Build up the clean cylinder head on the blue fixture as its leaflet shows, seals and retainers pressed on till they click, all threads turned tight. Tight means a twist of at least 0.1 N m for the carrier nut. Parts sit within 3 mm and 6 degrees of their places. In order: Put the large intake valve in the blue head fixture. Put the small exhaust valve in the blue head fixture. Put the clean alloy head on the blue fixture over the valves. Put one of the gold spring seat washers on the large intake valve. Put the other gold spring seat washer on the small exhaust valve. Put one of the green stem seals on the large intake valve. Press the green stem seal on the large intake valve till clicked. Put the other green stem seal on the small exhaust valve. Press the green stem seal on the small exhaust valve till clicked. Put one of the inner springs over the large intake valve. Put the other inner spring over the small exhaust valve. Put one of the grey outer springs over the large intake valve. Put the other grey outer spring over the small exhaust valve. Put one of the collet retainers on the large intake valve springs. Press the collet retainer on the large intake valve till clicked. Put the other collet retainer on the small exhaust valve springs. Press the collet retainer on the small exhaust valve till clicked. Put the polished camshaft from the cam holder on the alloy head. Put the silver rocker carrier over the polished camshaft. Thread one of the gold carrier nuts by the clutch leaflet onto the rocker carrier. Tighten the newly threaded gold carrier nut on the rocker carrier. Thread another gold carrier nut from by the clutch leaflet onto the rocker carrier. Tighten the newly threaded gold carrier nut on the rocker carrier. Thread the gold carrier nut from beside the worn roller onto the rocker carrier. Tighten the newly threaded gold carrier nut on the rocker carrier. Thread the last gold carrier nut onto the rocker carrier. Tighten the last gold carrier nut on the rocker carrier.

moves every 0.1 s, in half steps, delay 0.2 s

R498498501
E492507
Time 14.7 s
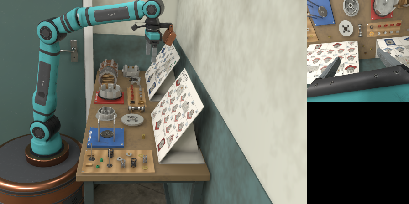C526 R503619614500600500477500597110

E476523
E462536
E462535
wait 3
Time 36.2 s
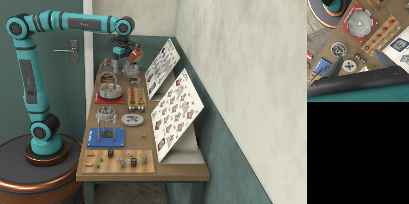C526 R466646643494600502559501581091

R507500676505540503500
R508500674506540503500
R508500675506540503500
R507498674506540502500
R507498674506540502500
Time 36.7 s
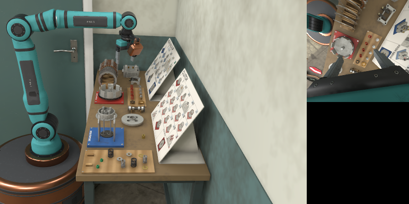C526 R468646678494600506579501561091

R509500675506540502500
R509500675506540501500
R507500675506540501500
R509502673506542501500
R509516665506542500500
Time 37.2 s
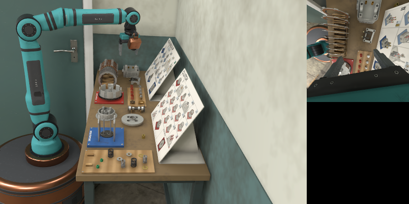C526 R470646713495599510593501537091

R507532652506540502500
R504558624506530501500
R502576594
R500596563
R500602540
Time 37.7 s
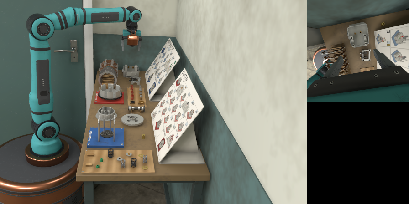C526 R472652744498599513599501511091

R500592524
R499572512
R498542504
hold
hold
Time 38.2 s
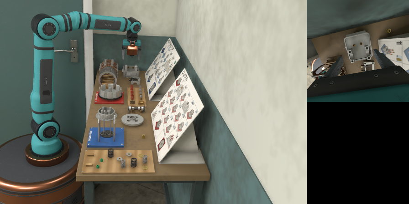C526 R472670752498599515600501510091

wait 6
R498498496
hold
hold
hold
hold
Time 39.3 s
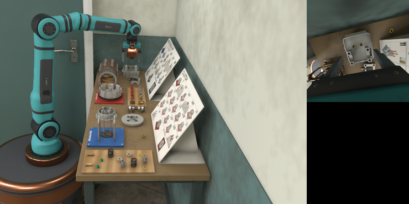C526 R472672751498599515600500510091

R500512500
R500530500
R500544504
R500548504
R500542504500500498500
R500534502
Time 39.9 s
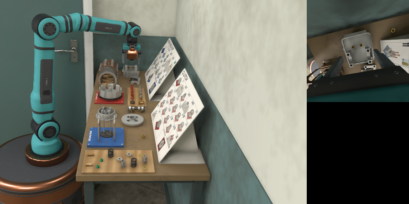C526 R472676752498599515600500510091

R498520502
hold
hold
hold
hold
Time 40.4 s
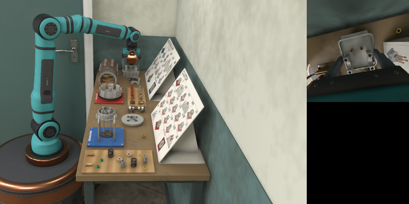C526 R472682753499599515600500510091

R500498498500500500460
R500498498500500500460
R500498498500500500460
R498498498500500500490
R498480496500500500490
R499452492500500500490
R500408482
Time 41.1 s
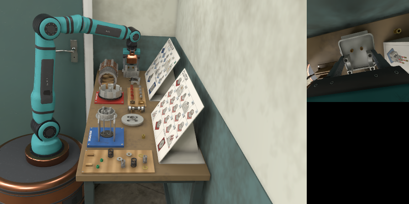C526 R472682753499599515600500510079

R499364472
R497340447
R496344417
R494374381500500498500
R490418352
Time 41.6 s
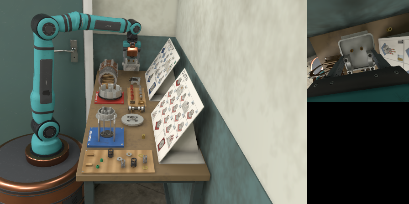C526 R472663748498599514600500510079

R486452334498500500500
R485474326496500500500
R485482322
R486486322496502500500
R484486321496502500500
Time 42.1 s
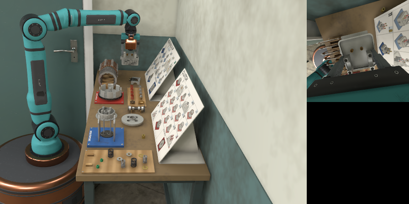C526 R470650718498599513600500510079

R483486322
R485486322496500498500
R485486322496500498500
R485486322494500497500
R485486322
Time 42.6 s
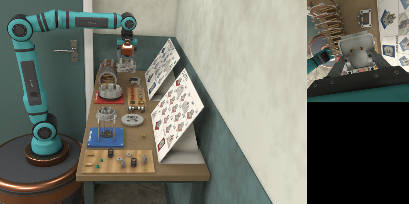C526 R468649682499599510600500509079

R483486322496500500500
R485486322496500500500
R485486322494500499500
R485486324
R485486324494502499500
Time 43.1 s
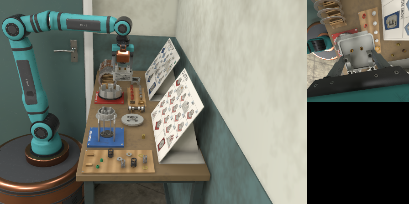C526 R465649646499600508600500510079

R483486324
R483486324496502500500
R482486322496500500500
R484486322494500499500
R486488322
